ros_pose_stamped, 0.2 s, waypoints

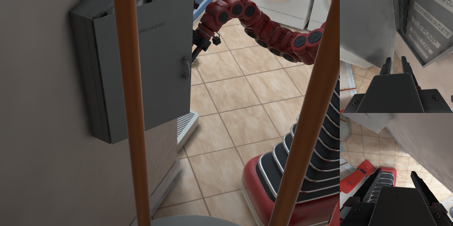R 656 -171 1168, 0 0 -100, 0 -100 0, 80. L 699 47 1215, 66 26 -70, 36 -93 -1, 27. Camera 1069 1287 2294, -18 -68 -71, -96 26 -1
right_pose: {position: {x: 0.6557, y: -0.1705, z: 1.1680}, orientation: {x: -1.000, y: 0.000, z: 0.001, w: 0.000}}
right_gripper: {position: 0.0800}
left_pose: {position: {x: 0.6995, y: 0.0467, z: 1.2151}, orientation: {x: -0.908, y: -0.167, z: -0.377, w: 0.075}}
left_gripper: {position: 0.0267}

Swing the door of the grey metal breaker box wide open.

right_pose: {position: {x: 0.6546, y: -0.1698, z: 1.1687}, orientation: {x: -1.000, y: 0.000, z: 0.001, w: 0.000}}
left_pose: {position: {x: 0.6887, y: 0.1115, z: 1.2159}, orientation: {x: -0.910, y: -0.157, z: -0.378, w: 0.064}}
